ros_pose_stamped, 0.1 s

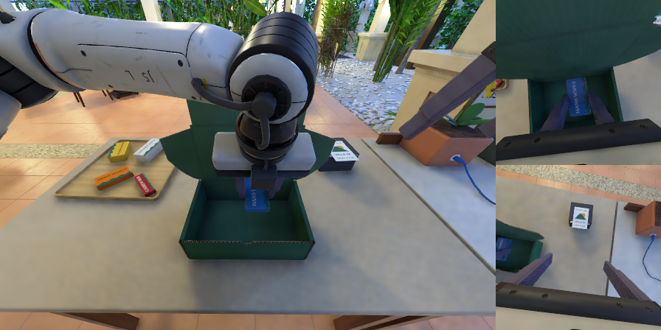R 438 -279 274, 35 6 -93, 18 -98 0, 128. L 389 26 128, 34 6 -94, 14 -99 -1, 48. Base. Head 8 40. Camera 154 12 399, 76 11 -64, 14 -99 0
right_pose: {position: {x: 0.4379, y: -0.2793, z: 0.2738}, orientation: {x: -0.979, y: -0.088, z: -0.182, w: 0.015}}
right_gripper: {position: 0.1280}
left_pose: {position: {x: 0.3891, y: 0.0261, z: 0.1275}, orientation: {x: -0.983, y: -0.069, z: -0.172, w: 0.017}}
left_gripper: {position: 0.0484}
base: {forward: 0.0000, left: 0.0000, turn_left: 0.000}
head: {pan: 0.140, tilt: 0.697}

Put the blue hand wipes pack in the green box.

right_pose: {position: {x: 0.4378, y: -0.2792, z: 0.2738}, orientation: {x: -0.979, y: -0.088, z: -0.182, w: 0.015}}
left_pose: {position: {x: 0.3959, y: -0.0223, z: 0.1275}, orientation: {x: -0.982, y: -0.068, z: -0.175, w: 0.012}}
left_gripper: {position: 0.0420}
base: {forward: -0.0002, left: 0.0000, turn_left: 0.000}
